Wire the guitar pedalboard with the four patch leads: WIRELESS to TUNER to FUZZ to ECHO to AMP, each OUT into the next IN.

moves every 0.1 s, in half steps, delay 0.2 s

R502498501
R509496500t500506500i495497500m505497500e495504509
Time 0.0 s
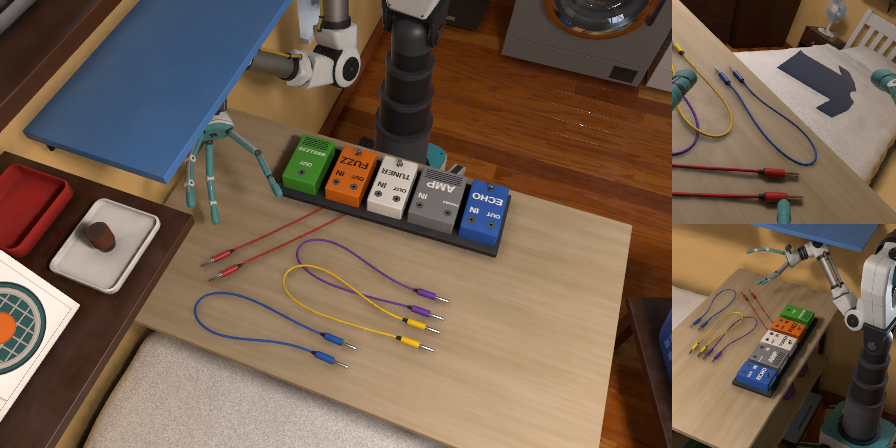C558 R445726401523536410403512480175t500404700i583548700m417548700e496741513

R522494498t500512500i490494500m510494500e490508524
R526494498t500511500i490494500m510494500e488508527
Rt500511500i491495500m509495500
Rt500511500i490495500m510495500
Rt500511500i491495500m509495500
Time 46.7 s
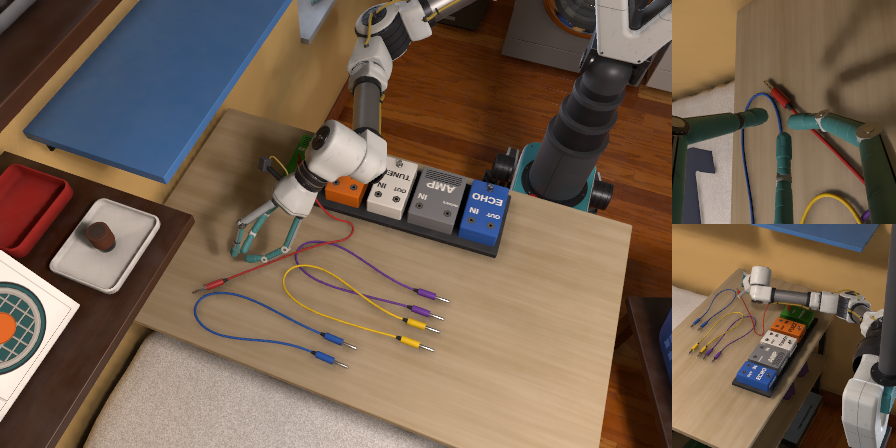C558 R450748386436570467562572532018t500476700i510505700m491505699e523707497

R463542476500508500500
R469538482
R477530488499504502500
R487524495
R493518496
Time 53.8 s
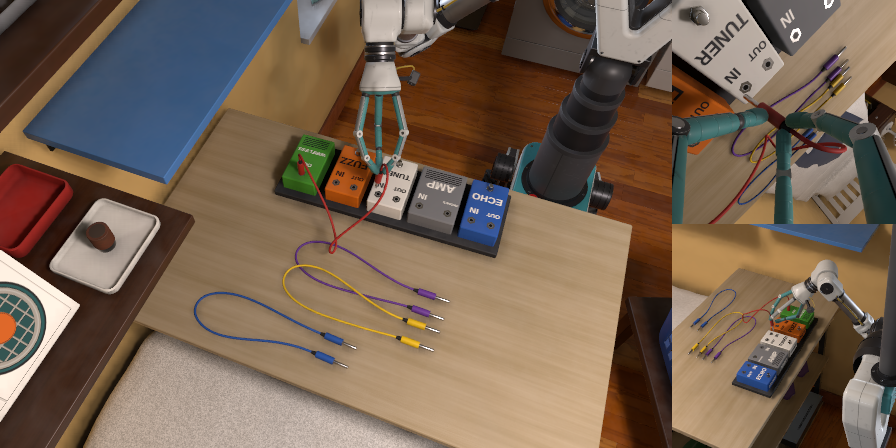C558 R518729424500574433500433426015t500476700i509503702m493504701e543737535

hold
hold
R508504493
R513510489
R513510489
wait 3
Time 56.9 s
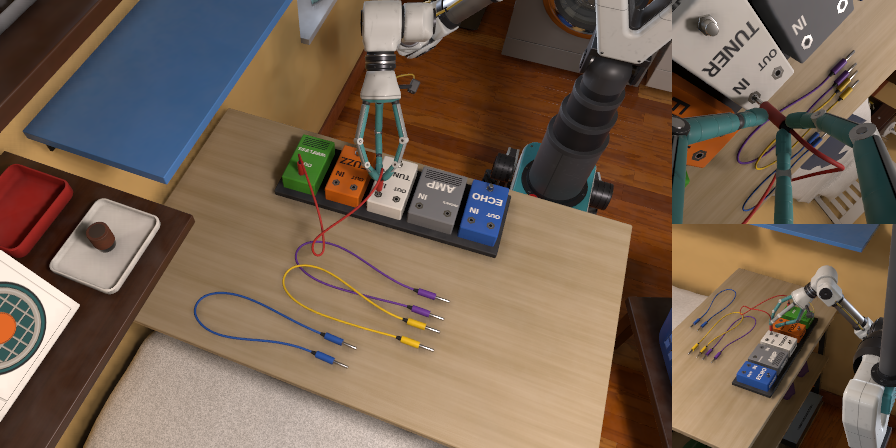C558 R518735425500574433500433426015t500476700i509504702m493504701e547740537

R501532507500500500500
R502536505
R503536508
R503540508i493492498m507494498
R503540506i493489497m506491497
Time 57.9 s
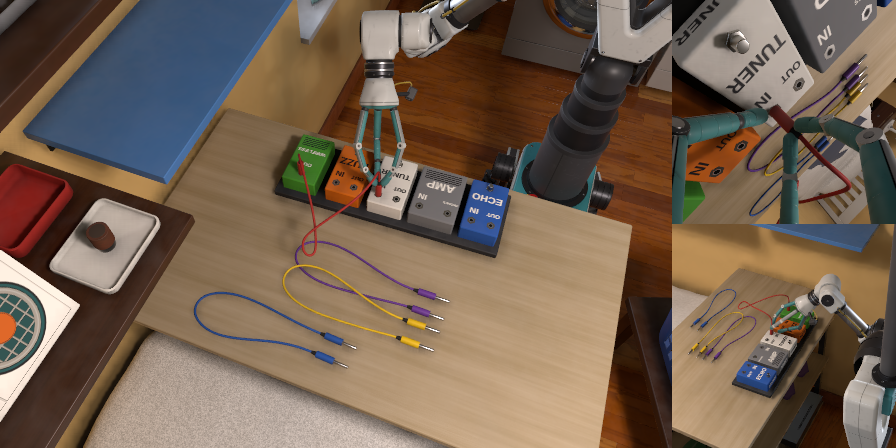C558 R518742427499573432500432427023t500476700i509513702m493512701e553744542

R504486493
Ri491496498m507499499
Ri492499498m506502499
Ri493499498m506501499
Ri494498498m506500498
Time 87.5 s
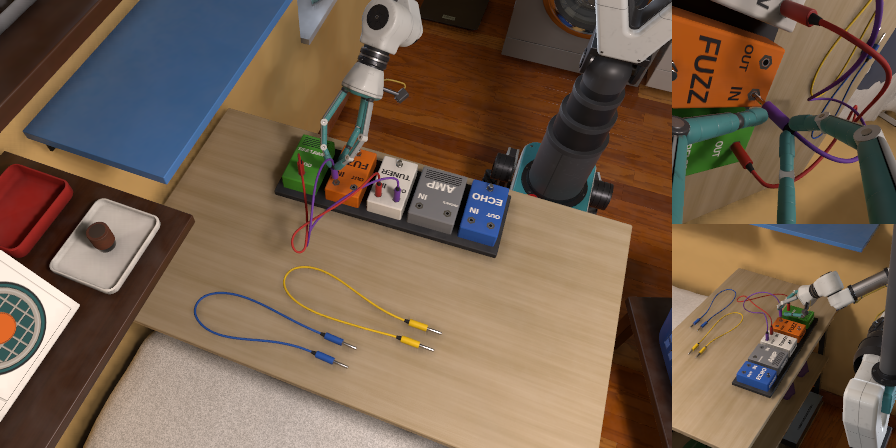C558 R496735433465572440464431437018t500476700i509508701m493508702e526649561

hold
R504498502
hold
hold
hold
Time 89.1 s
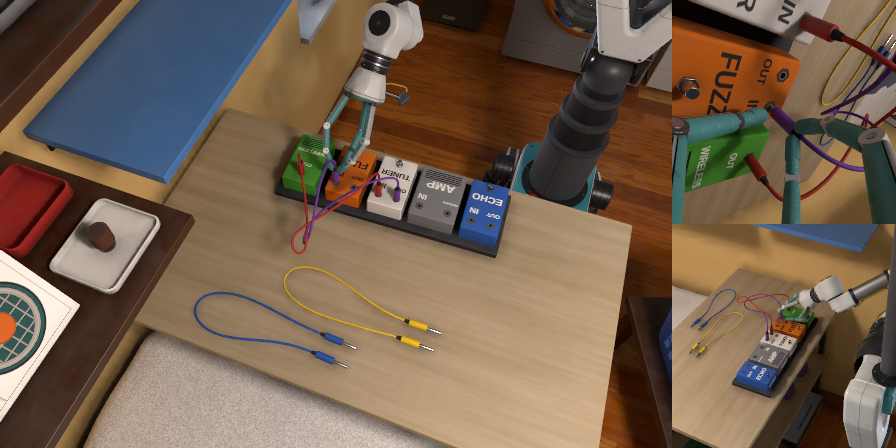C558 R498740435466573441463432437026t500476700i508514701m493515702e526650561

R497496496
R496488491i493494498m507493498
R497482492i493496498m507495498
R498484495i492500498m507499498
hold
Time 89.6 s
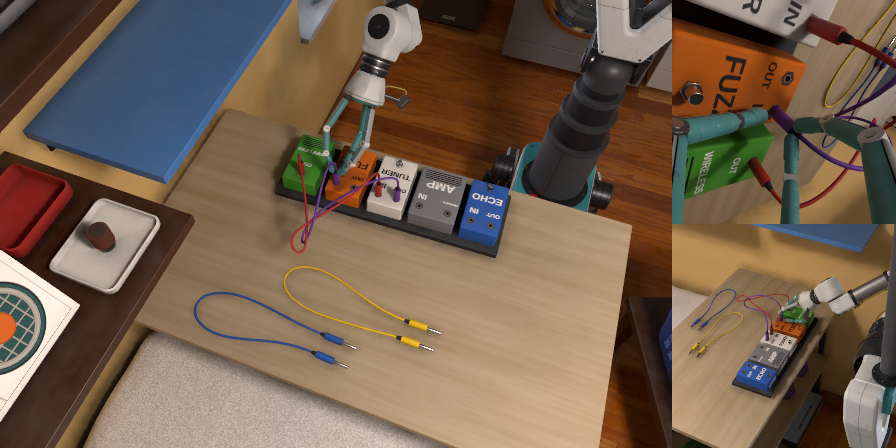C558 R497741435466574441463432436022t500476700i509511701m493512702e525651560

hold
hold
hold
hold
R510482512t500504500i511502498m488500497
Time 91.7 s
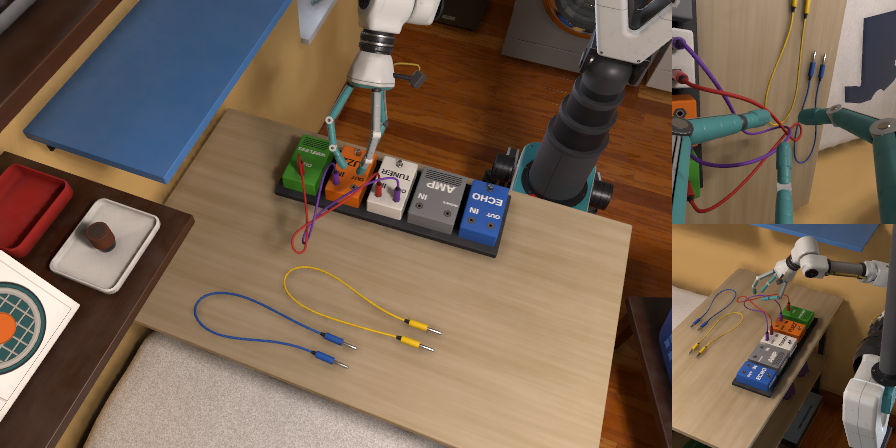C558 R506710410485580441434448446031t500479700i519511699m481511699e517681540

R516502414507532431500
R519508413511532431500e510530377
R519516413513534432500e514518383
R518524414517534434500
R517534416521532434500
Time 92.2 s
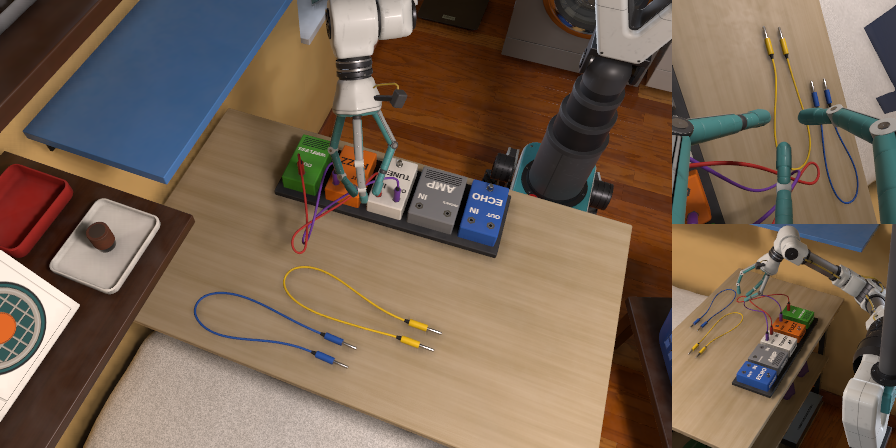C558 R509711394511582444408487463031t500479700i519511699m481511699e517696513

R516544418525532436500
R517556421528530438500
R518570426532530440500
R519582433532528444500
R519600442530524452500
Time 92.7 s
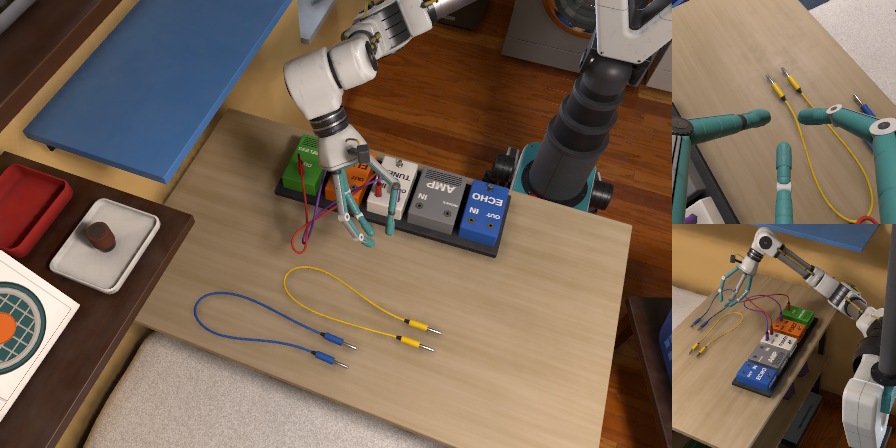C558 R514719377538579452408536487031t500479700i519511699m481511699e523698489

R517612450524518463500
R517618464517512477500
R515614476
R513596489504504497500
R509574496
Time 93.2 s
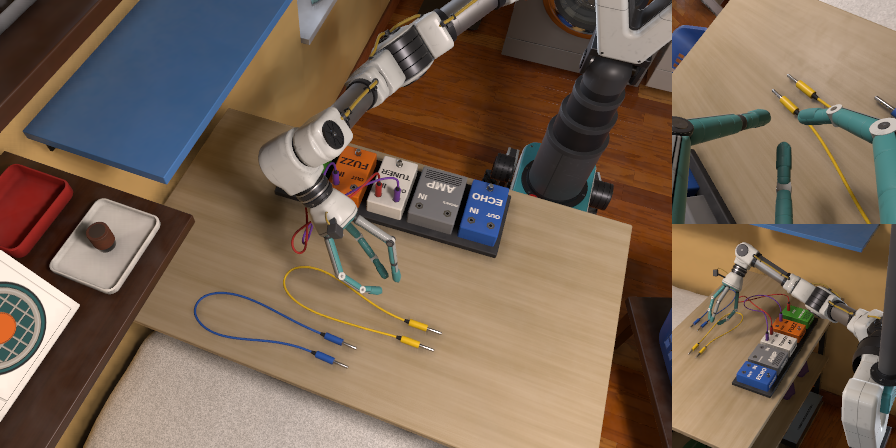C558 R518739365557571460425566510031t500479700i519511699m481511699e532698469

R505542498
hold
hold
hold
Rt500497500i498499500m502499500
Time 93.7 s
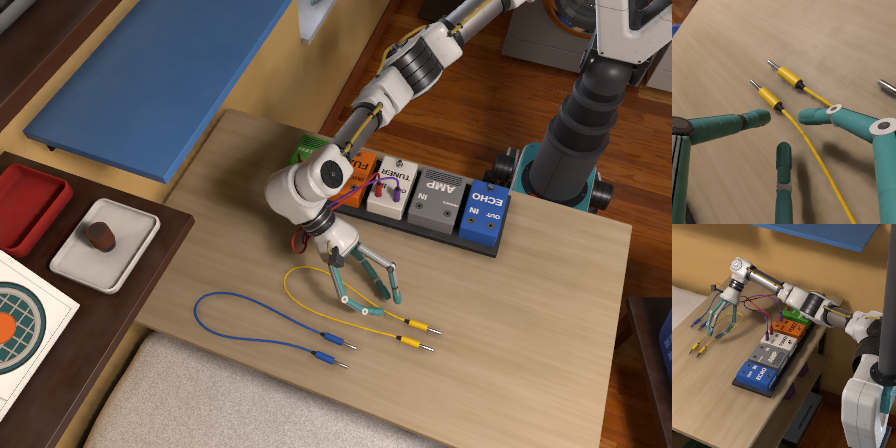C558 R520754363558571460426567512031t500479700i519511699m481511699e535702466

Ri496497501m505497501
Ri496497501
Ri495497500m506497500
Ri494497499m505497499
Rm504498499
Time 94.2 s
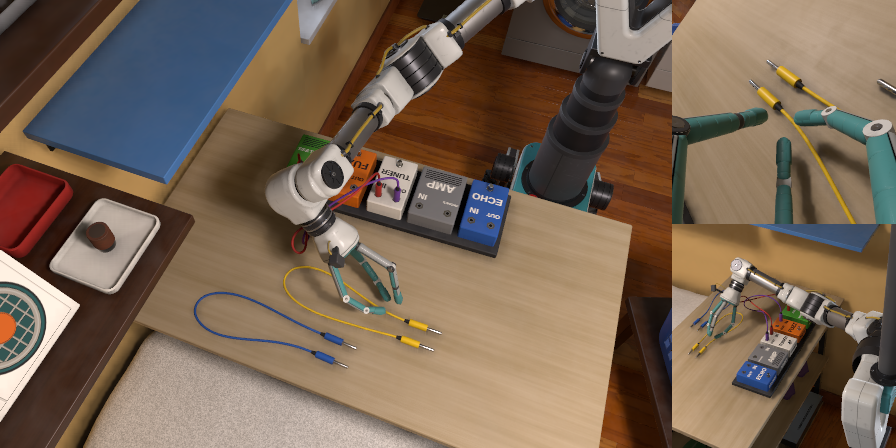C558 R519754363557571460426566512026t500476700i515508700m486508700e535702466

hold
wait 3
R512498499
R521502495
R532506490
R541510486
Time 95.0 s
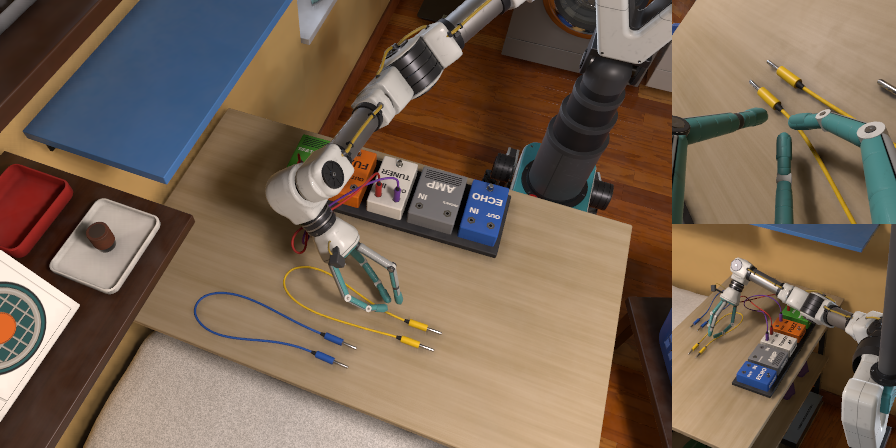C558 R520754363557571460426566512019t500476700i510506699m490506699e535702466

R543514482
R543520482500498500500
R535522485
R526520489
R515518492
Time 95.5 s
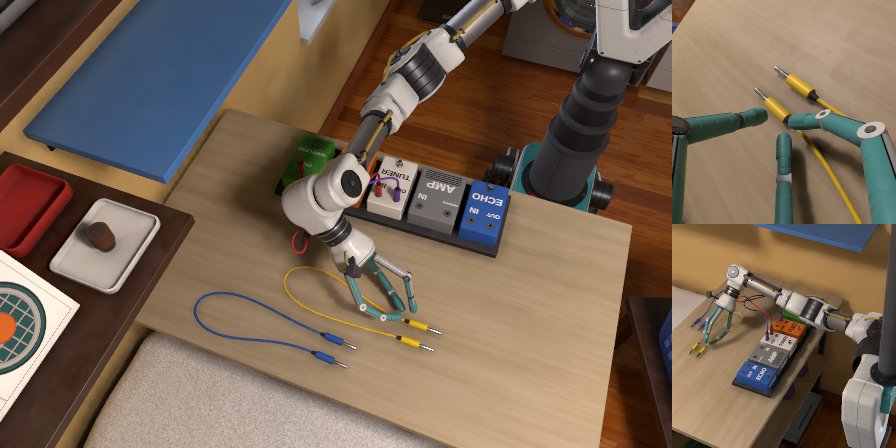C558 R527758359558571460426566512019t500476700i510506699m490506699e537706466

R511516497
R512512495
R512508495
hold
R506500501
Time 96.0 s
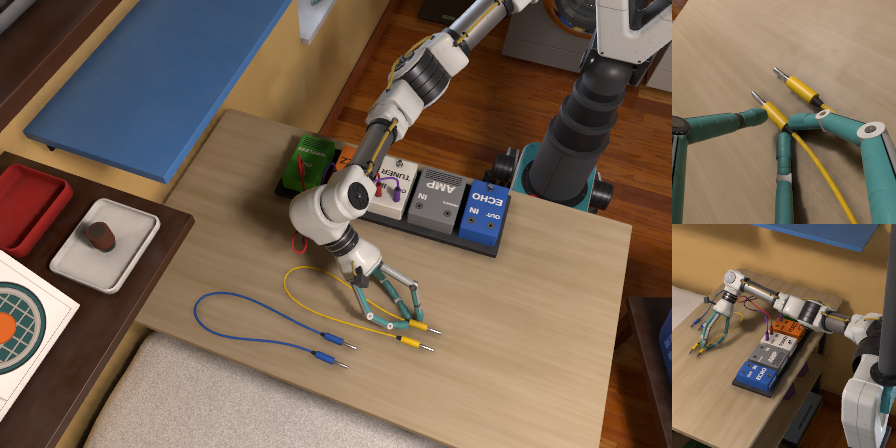C558 R530762357558571460426566512018t500476700i510506699m491505699e539707464

Ri499499500m499502501
Ri498499500m499503502
Ri497499500m499504502
Rm498505502
Ri497500500m498506502
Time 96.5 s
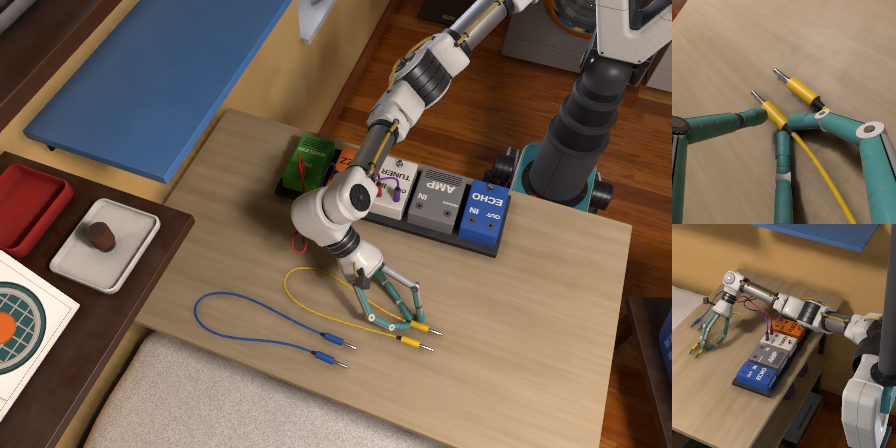C558 R530762357558571460426566512017t500476700i510505700m491504699e540708463

Rm497507502
Ri498501499
Ri492497498m504503501
Rm506501501
Ri493497499
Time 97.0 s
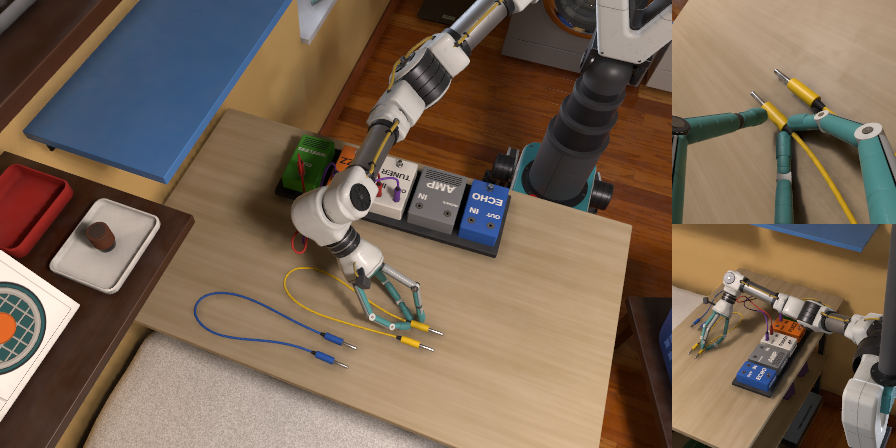C558 R530762357558571460426566512017t500476700i509506700m491505700e540707463

Ri492497498m504502500
Ri491497498
Ri490498496
Ri490499497
Ri489500497
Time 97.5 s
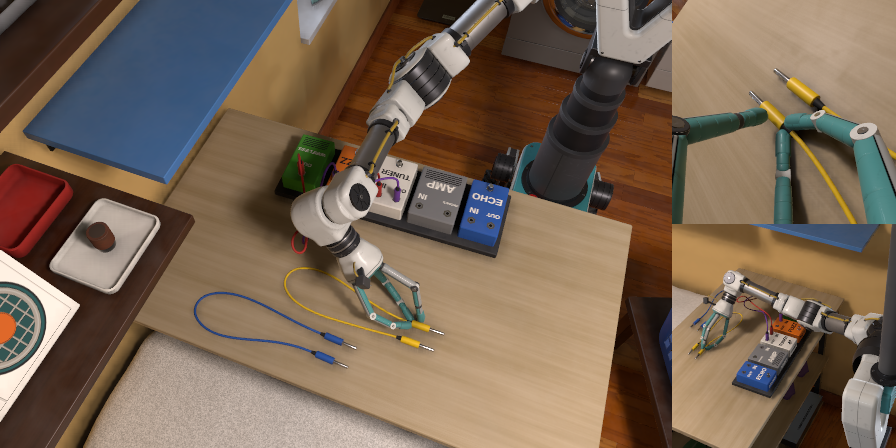C558 R530762357558571460426566512015t500476700i507503701m492504701e540707463

Ri489501497m503502500
Ri489502497
hold
Ri490501497
hold
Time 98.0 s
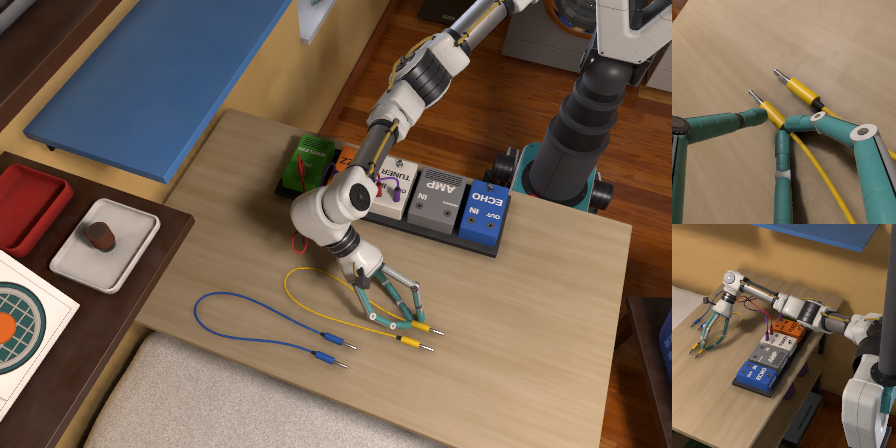C558 R530762357558571460426566512015t500476700i506504700m491504701e540707463

R505502503
R505498503
R505482503
R504460505e486488509
R501426512498500504500i500498499e475484521
R497398519495498506500i503495499m505500499
R492380532491494513500i504494499
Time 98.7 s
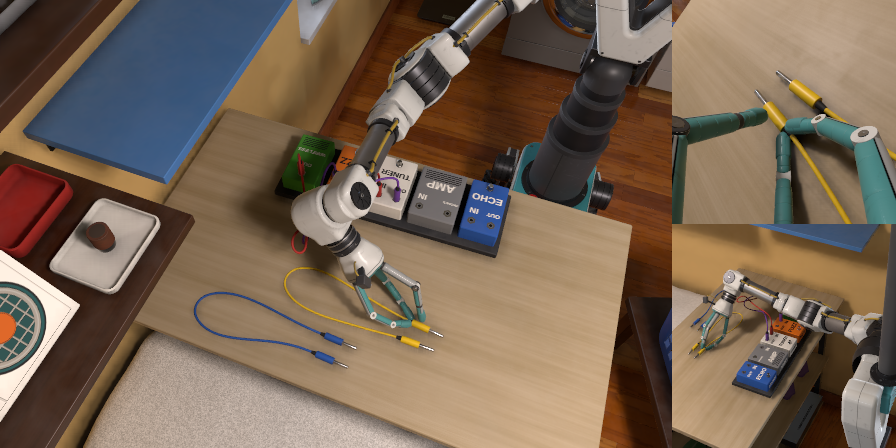C558 R531760357558571460426566512017t500476700i504506700m489506703e539707464

R489376542486492518500i502498500m501500500
R486376553483490523500i499502500
R486396553485490519500
R492434537491492513500
Ri499501501
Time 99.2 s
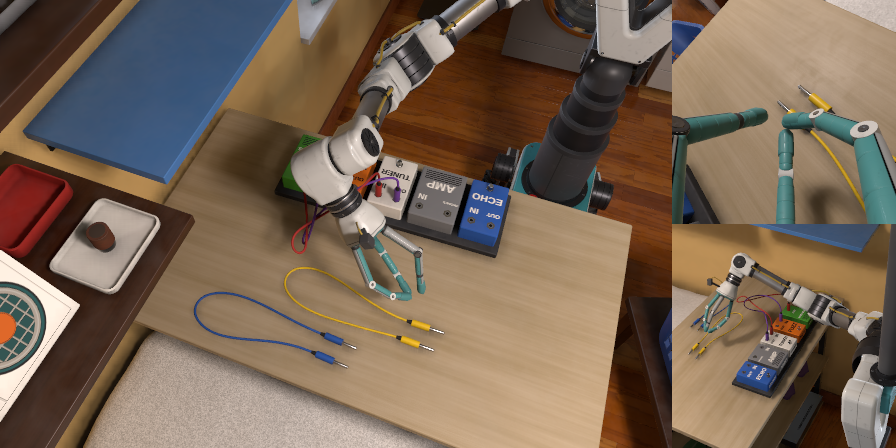C558 R528738363552574457419559505014t500476700i507501699m493506702e531705475

hold
hold
Ri504502500m495500499
hold
Rm497500499
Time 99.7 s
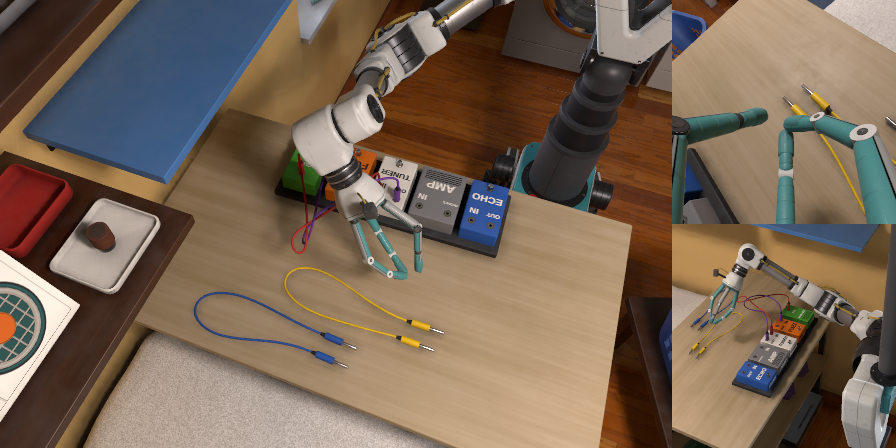C558 R526730367549575456416554500014t500476700i506503700m493506702e528703479

Rm501499499
hold
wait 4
B504498501
B515494501
B527490502
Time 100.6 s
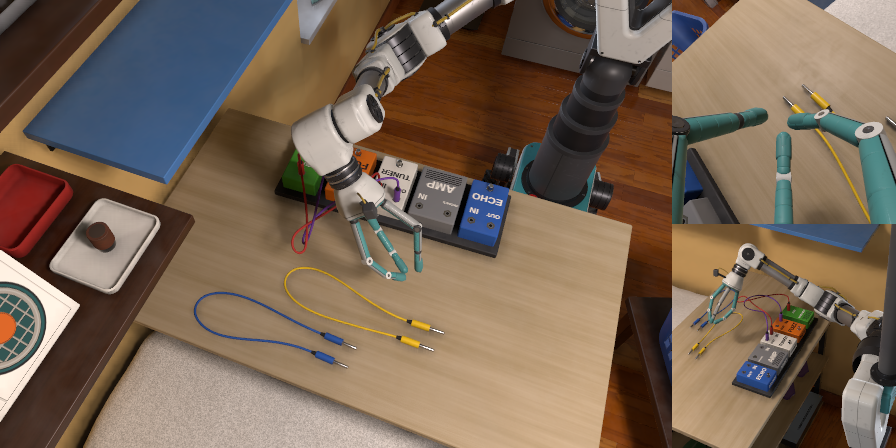C558 R526730367549575456416555500018t500476700i510505700m490505700e528703479

B532488502
B526490502
hold
hold
hold
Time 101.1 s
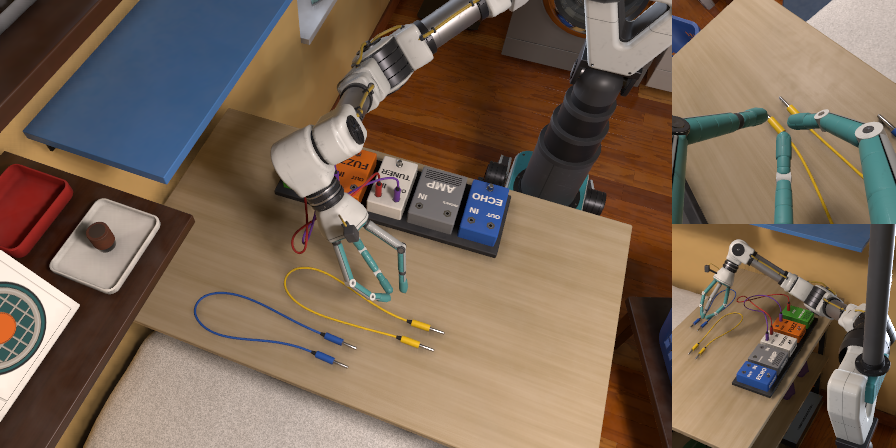C558 R518731356550575457416555499018t500476700i510505700m490505700e520703469

hold
hold
hold
R503498504
R505510503504500497500
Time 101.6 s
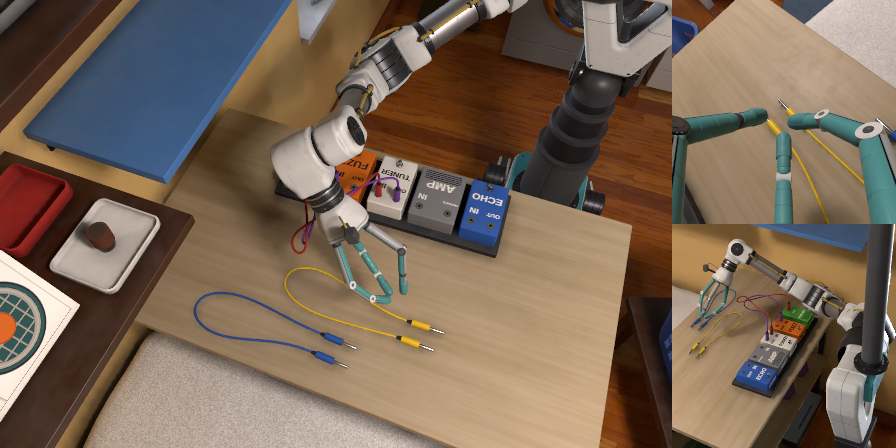C558 R519730356549575456416554499018t500476700i510505700m490505700e520703468

R511524501507502495500
R518540500512502490500
R522556500515504488500
R524566501519504485500
R527572501523504483500
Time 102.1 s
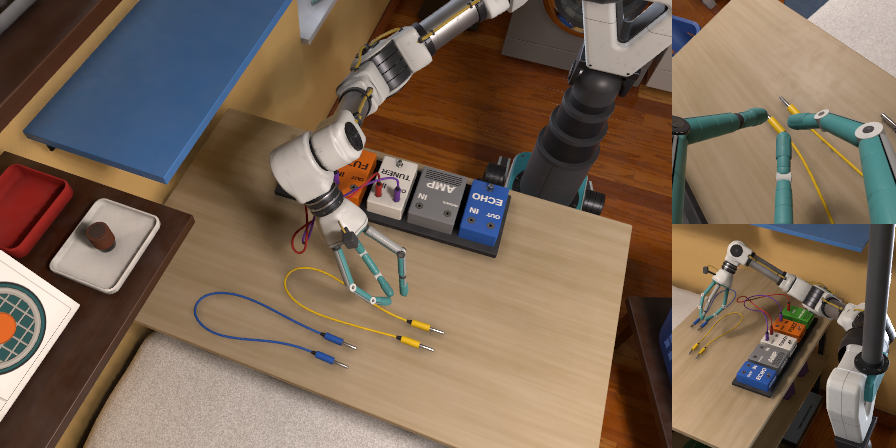C558 R520733356551575459418557502018t500476700i510505700m490505700e521704467

R528574499525504482500
R528572499530506482500
R528570499530506482500
R526564498528504485500
R523554499519502490500
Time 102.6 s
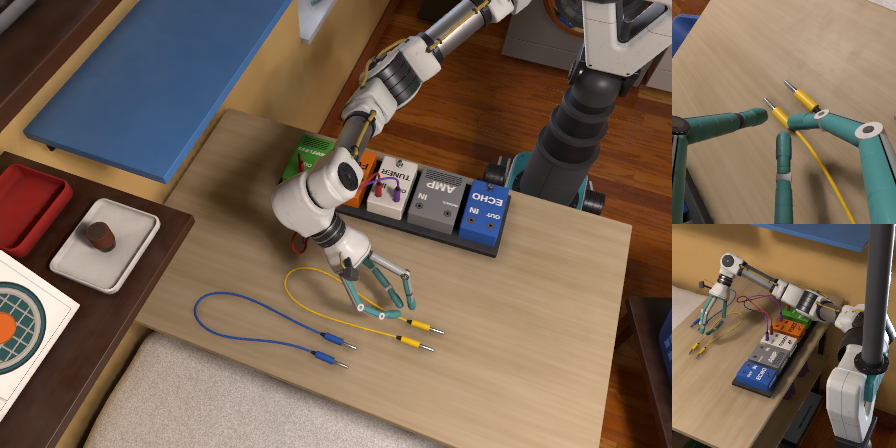C558 R525749357560574469426565514018t500476700i510505700m490505700e525706461

R521542500
R517530502
R512522502
R512516499
R512510499
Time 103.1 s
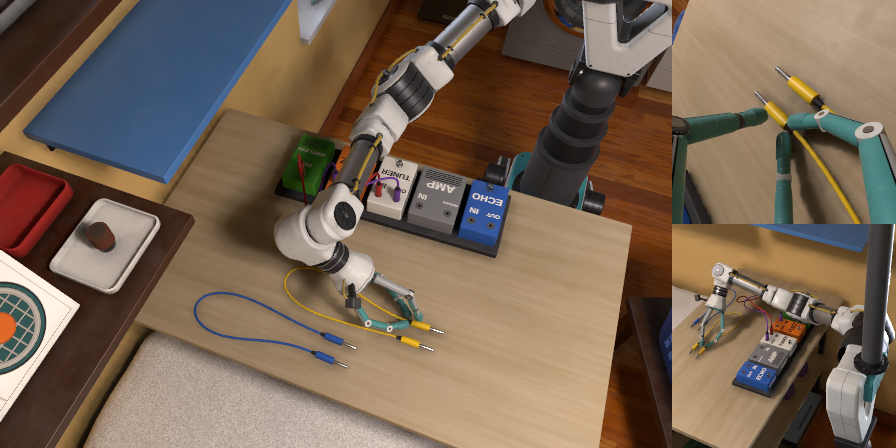C558 R529760357565573478431569524018t500476700i510505700m490505700e531706453

R512504499
Rm500500499
Ri499501499m500501499
R504498502i499502499m500502499
Ri499503500m501503500
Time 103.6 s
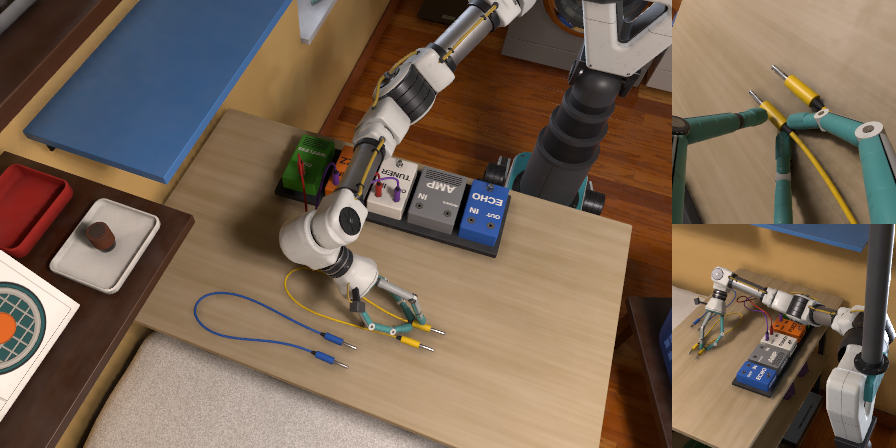C558 R531762356565573478431568524018t500476700i510505700m491505700e531707453

hold
Ri500504501m501503501
Ri495500501m505500501
hold
Ri495500501m505500501
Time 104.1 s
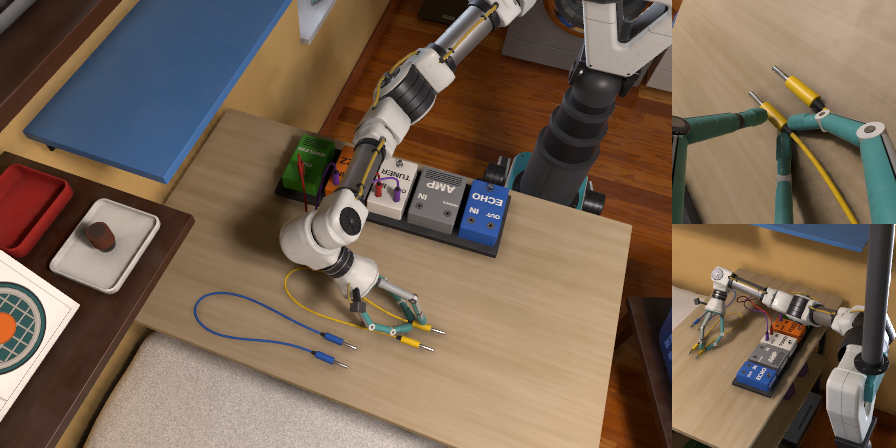C558 R531762356565573478431568524018t500476700i509506699m490506699e531707453

Ri493499500m507500500
Ri491498498m508499499
Ri490498497m510498497
hold
hold
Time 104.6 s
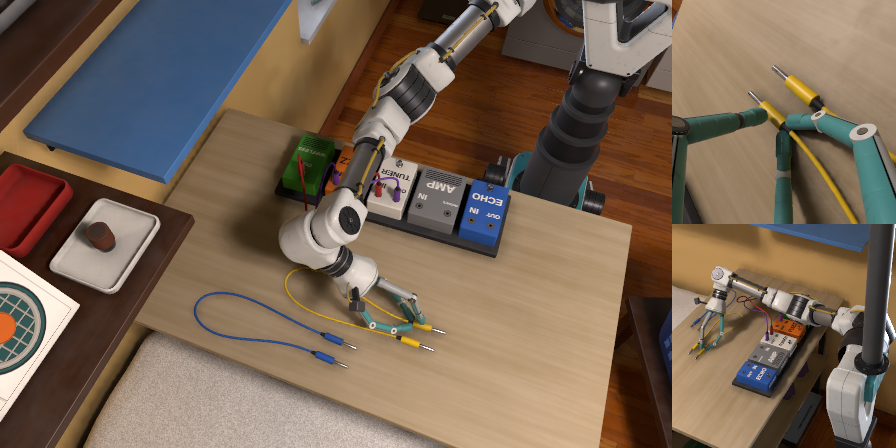C558 R531762356565573478431568524015t500476700i508504701m492504701e531707453

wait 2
R505478503
R505454503499500502500
R503418506490496511500
R503390511477490522500e462492546
R501376519466482534500e453492563
R502374526459474544500
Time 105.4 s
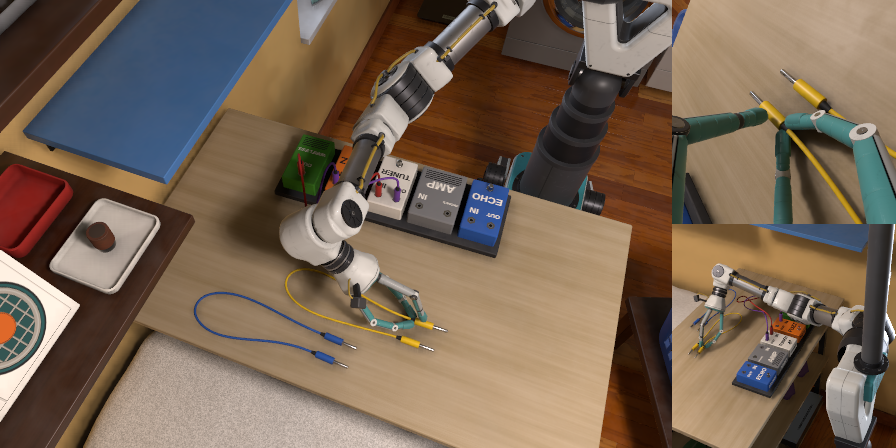C558 R531757356564574477430568523015t500476700i508503701m492503701e530707455

R500382530458470550500
R499394536457466556500
R496412538459464560500
R494430542463464562500
R493450544467464562500
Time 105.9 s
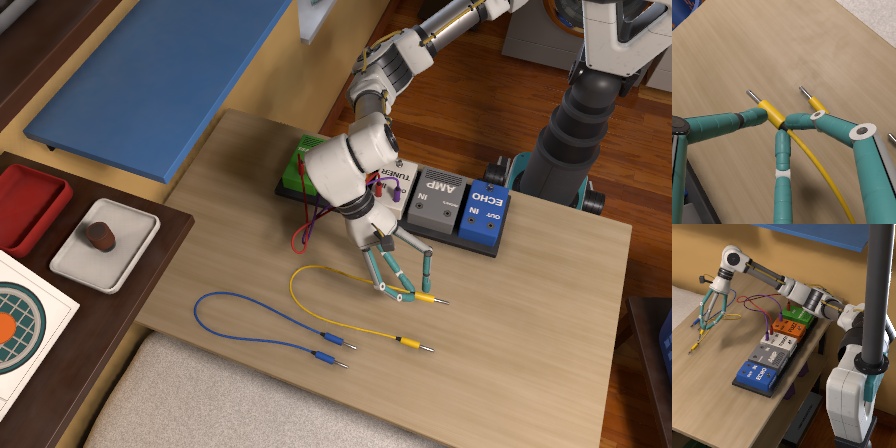C558 R529733360544583465411544493015t500476700i508503701m492503701e520706469

R492468545473466560500
R490484549480472546500
R488496548488482532500
R490502533
R495502518499496506500
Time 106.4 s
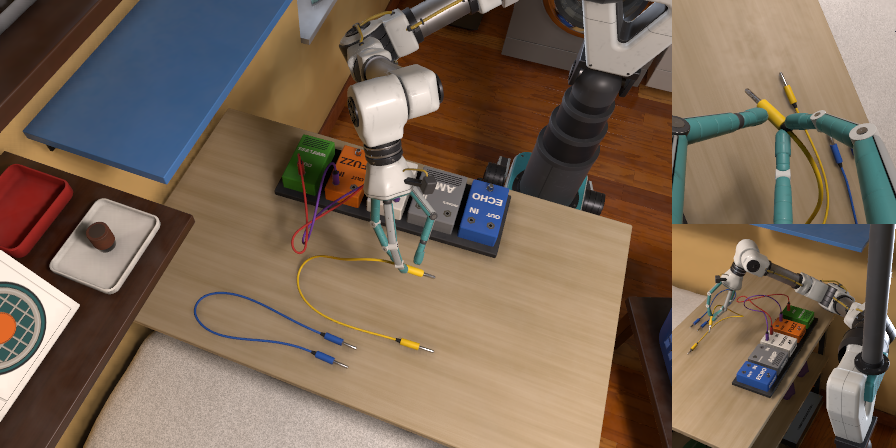C558 R525724368517586453406499465015t500476700i508503701m492503701e514704484

hold
hold
hold
hold
hold
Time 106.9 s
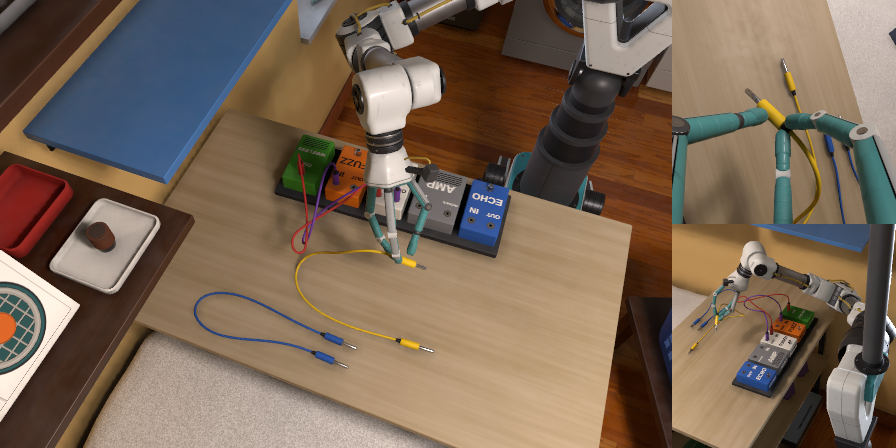C558 R523724372513586451408492461015t500476700i508503701m492503701e513704489

hold
hold
R503496499499500502500
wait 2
R504498502
R504498502
B499500500
B492498500
B479493500
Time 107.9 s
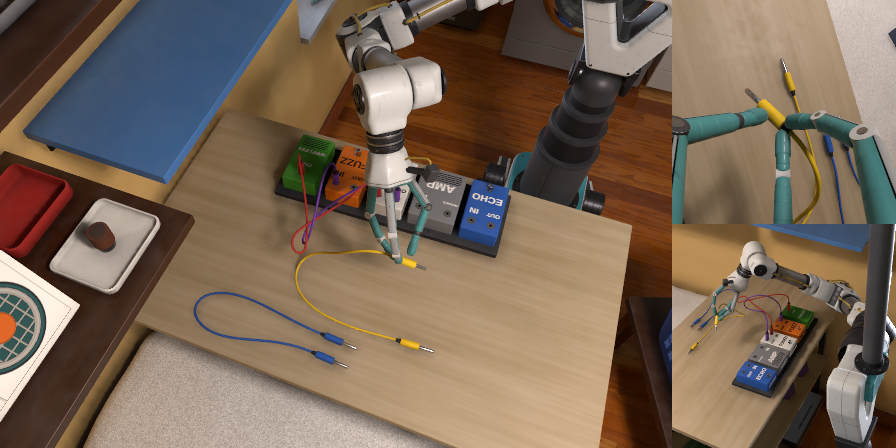C558 R523725372512586451408491461015t500476700i508503701m492503701e513704489

B464486500
B454482500
B448480500
B448480500
B454483500
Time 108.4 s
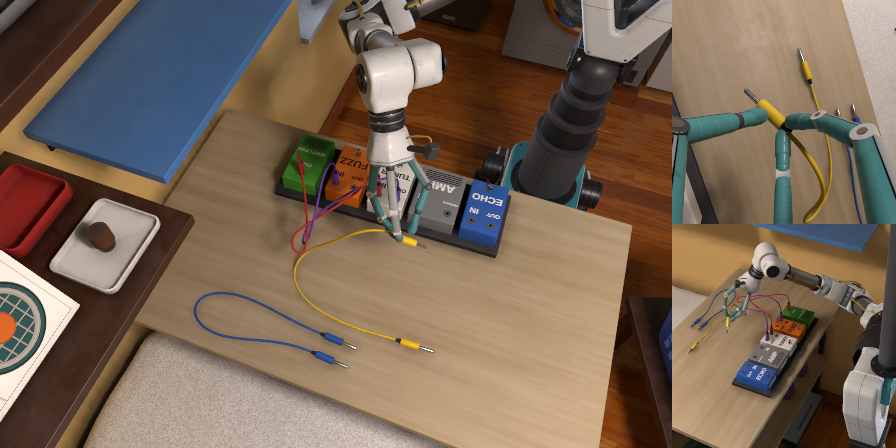C558 R524724386512586451408491461015t500476700i508503701m492503701e513704504

B465487500
B479493500
hold
hold
hold
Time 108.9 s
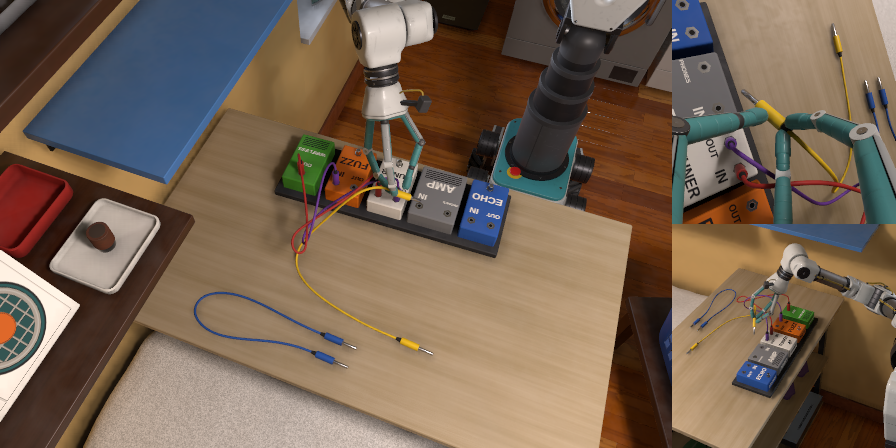C558 R524724409512586451408491461015t500476700i508503701m492503701e514704526

hold
hold
hold
hold
hold
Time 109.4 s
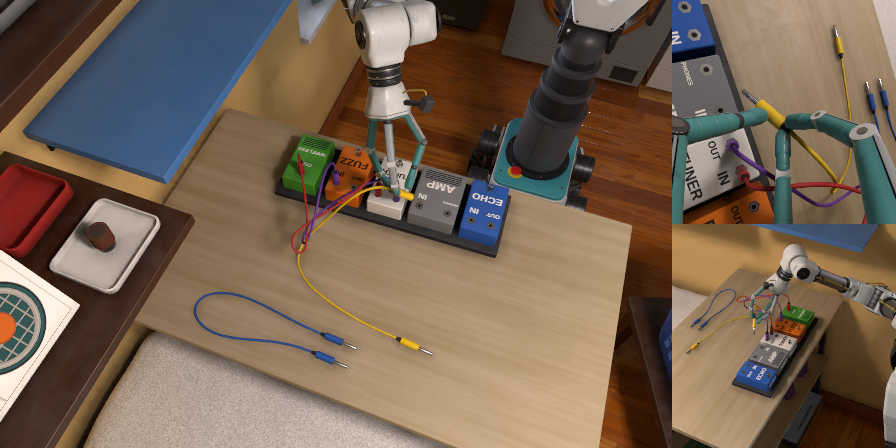C558 R524724409512586451408491461015t500476700i508503701m492503701e514704526

hold
R513496518
R525496538499500502500
R538490570497496510500
R543484590494490520500
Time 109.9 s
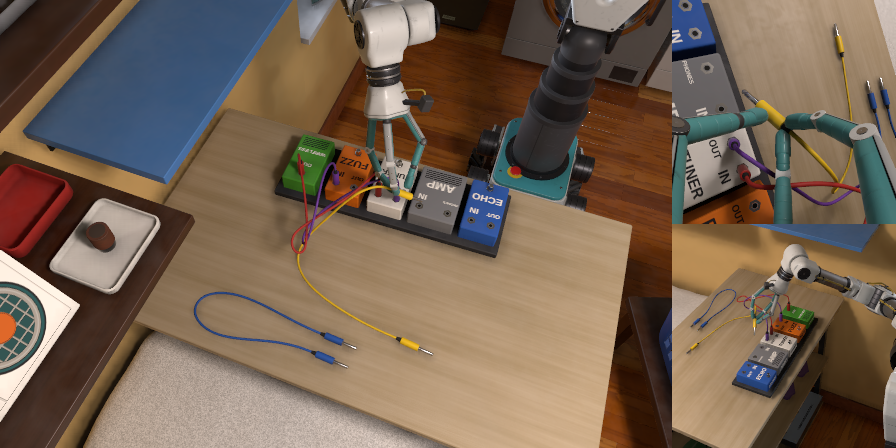C558 R525725410512586451408491461015t500476700i508503701m492503701e514704526

R532468598492480537500
R508454592490474549500
R470446566491470561500
R440450536493468564500
R417472508497468566500
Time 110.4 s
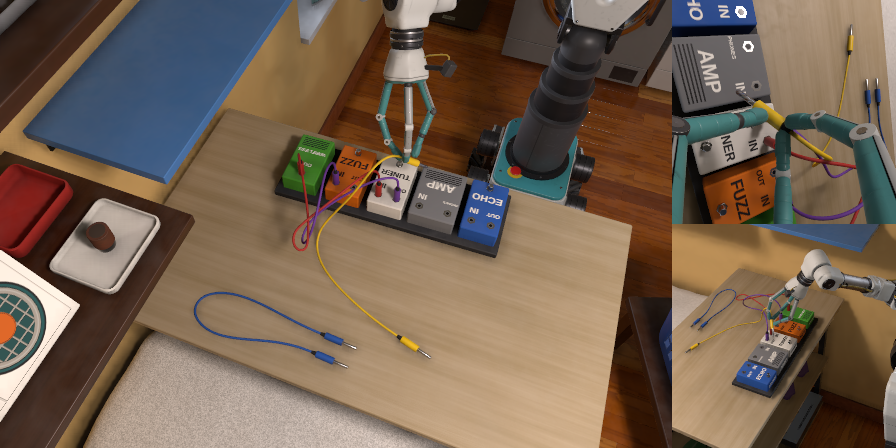C558 R529719427499585447417469453015t500476700i508503701m492503701e510699543

R408498490500470565500
R416536488503474563500
R433566490503478554500
R456576497503484538500
R476568503
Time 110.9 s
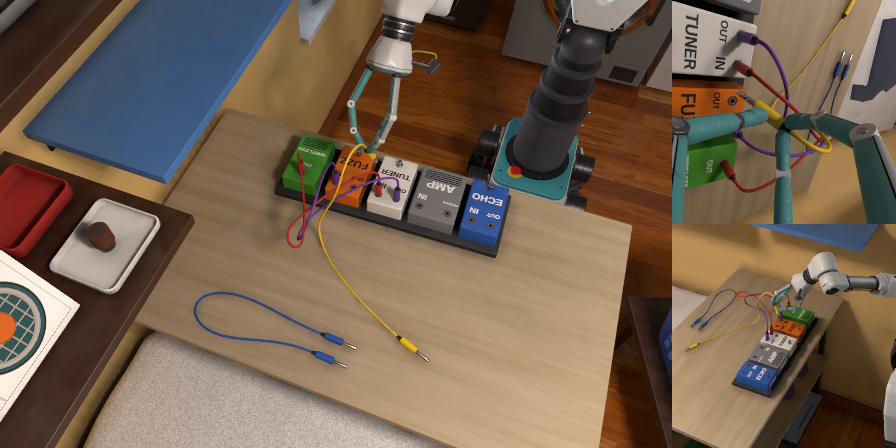C558 R510718428473578443451438439015t500476700i508503701m492503701e509693552

R491542504500496509500
R499520502500500504500
hold
hold
hold
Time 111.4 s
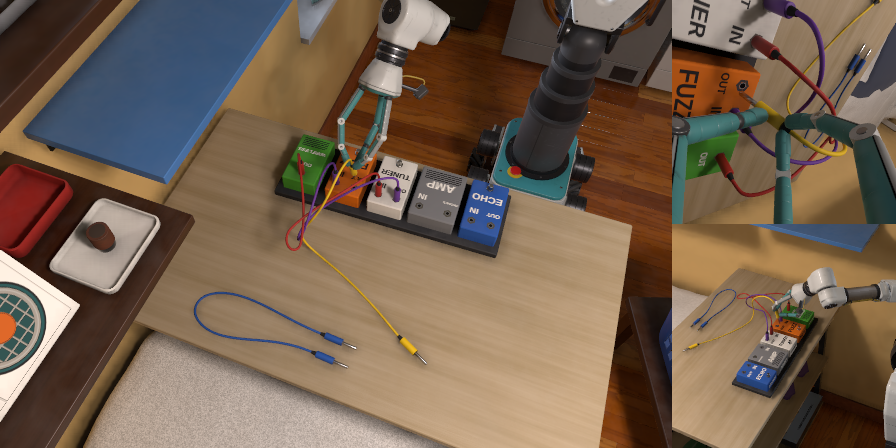C558 R505729428466574442463433436015t500476700i508503701m492503701e510694557

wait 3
R502496501
hold
hold
R499506493
R498514483
R498514483
R499508488
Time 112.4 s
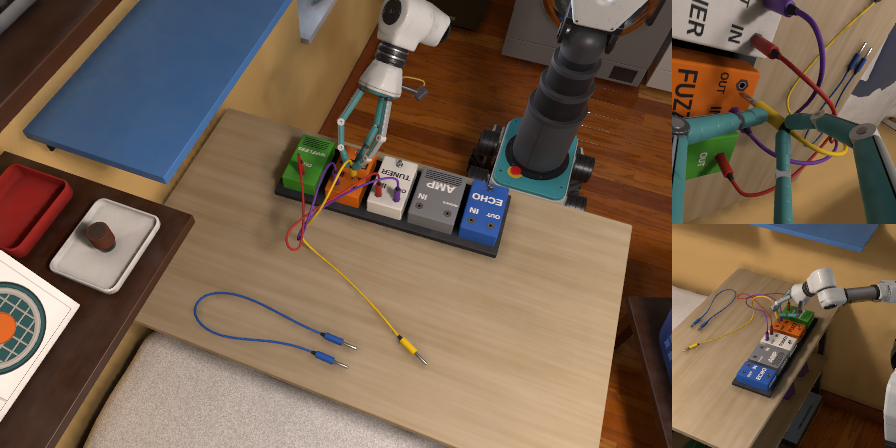C558 R504729427466574442463433436015t500476700i508503701m492503701e510695556

hold
hold
hold
hold
hold
R503498504
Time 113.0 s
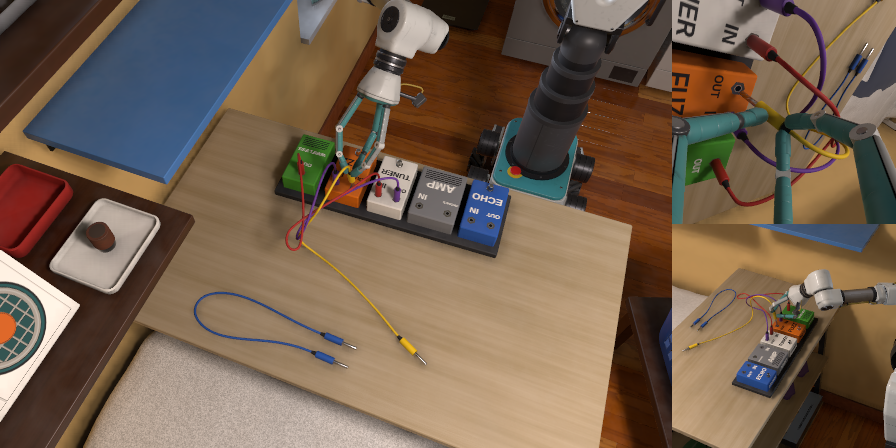C558 R504731425466574442463433436015t500476700i508503701m492503701e510697554

R503504504
R503510504
R506512505
R507510508
R506504510
hold
